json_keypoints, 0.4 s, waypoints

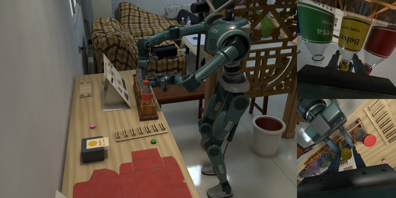R 549 72 246, 0 0 -100, 29 96 0, 39. L 549 73 206, 99 12 0, -12 99 0, 40. Base. Camera 522 1696 971, 1 -88 -48, -100 2 -4
{"right": {"points": [548.9, 72.2, 365.6, 540.2, 43.7, 245.7, 557.2, 100.3, 245.5]}, "left": {"points": [429.5, 58.7, 206.4, 545.3, 102.4, 206.0, 552.2, 42.6, 206.1]}, "base": [0.0, 0.0, 0.000]}

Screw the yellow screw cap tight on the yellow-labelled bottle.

{"right": {"points": [548.8, 72.5, 365.5, 542.3, 51.6, 245.6, 554.9, 92.9, 245.5]}, "left": {"points": [429.6, 58.5, 206.7, 545.6, 99.5, 205.9, 551.9, 45.5, 206.1]}}
